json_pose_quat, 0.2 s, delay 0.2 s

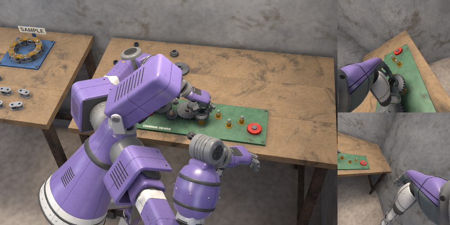R 320 -364 307, 0 0 -100, 100 0 0, 96, tips 15 -12 123, 21 106 124, 4 106 125, -13 107 122. L 463 69 67, 3 1 -100, -91 40 -3, 13, tips 18 -28 107, 18 -67 108, 6 -45 63, -10 -42 56. Base. Camera -134 -956 1390, 27 61 -74, 88 -47 -6
{"right": {"position": [0.320, -0.364, 0.307], "rotation": [0.000, -0.707, -0.707, 0.000], "gripper": 0.096, "thumb": [0.015, -0.012, 0.123], "index": [0.021, 0.106, 0.124], "middle": [0.004, 0.106, 0.125], "ring": [-0.013, 0.107, 0.122]}, "left": {"position": [0.463, 0.069, 0.067], "rotation": [0.015, -0.546, 0.838, -0.006], "gripper": 0.013, "thumb": [0.018, -0.028, 0.107], "index": [0.018, -0.067, 0.108], "middle": [0.006, -0.045, 0.063], "ring": [-0.010, -0.042, 0.056]}, "base": [0.000, 0.000, 0.000]}

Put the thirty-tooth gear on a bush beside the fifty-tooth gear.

{"left": {"position": [0.460, 0.068, 0.057], "rotation": [0.039, -0.545, 0.837, -0.018], "gripper": 0.000, "thumb": [0.020, -0.054, 0.092], "index": [0.023, -0.040, 0.090]}}
